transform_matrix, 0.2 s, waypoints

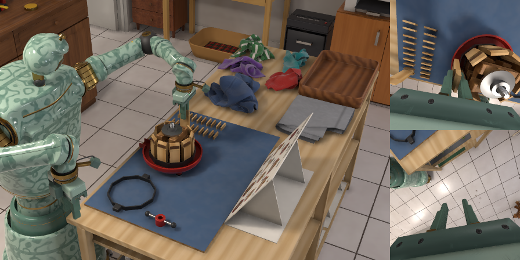R 536 -371 293, 0 1 -100, 95 -30 0, 34. L 487 371 163, -1 2 -100, 4 -100 -2, 13. Base. Camera 1311 -1154 1297, -37 73 -57, 89 46 1
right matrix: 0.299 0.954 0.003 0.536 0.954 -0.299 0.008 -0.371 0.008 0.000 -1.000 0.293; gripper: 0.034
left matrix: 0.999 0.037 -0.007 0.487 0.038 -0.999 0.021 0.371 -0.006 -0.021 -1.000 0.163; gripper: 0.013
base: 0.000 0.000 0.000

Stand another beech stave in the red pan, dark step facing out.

right matrix: 0.299 0.954 0.003 0.536 0.954 -0.299 0.009 -0.371 0.009 0.000 -1.000 0.293
left matrix: 1.000 0.013 -0.003 0.488 0.013 -1.000 0.012 0.350 -0.003 -0.012 -1.000 0.151; gripper: 0.000
